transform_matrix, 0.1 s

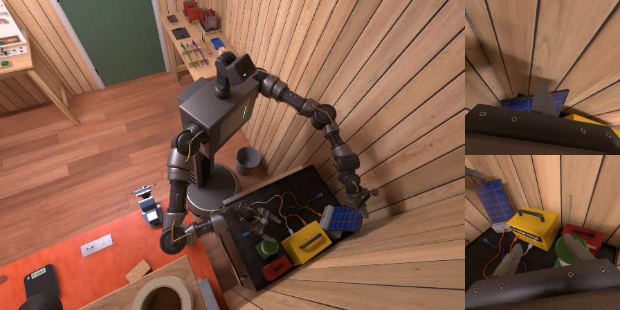R 588 -228 200, 84 25 -48, 28 -96 0, 84. L 873 85 273, 82 -17 -54, -20 -98 0, 0. Base. Camera 470 -560 1280, -23 42 -88, 77 63 9
right matrix: 0.457 0.281 0.844 0.588 0.137 -0.960 0.245 -0.228 0.879 0.004 -0.478 0.200; gripper: 0.084
left matrix: 0.529 -0.204 0.824 0.873 -0.109 -0.979 -0.173 0.085 0.842 0.002 -0.540 0.273; gripper: 0.000
base: 0.000 0.000 0.000

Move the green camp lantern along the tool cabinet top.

right matrix: 0.475 0.393 0.788 0.578 0.203 -0.920 0.337 -0.279 0.856 0.000 -0.516 0.185
left matrix: 0.529 -0.204 0.824 0.873 -0.108 -0.979 -0.172 0.085 0.841 0.002 -0.540 0.273
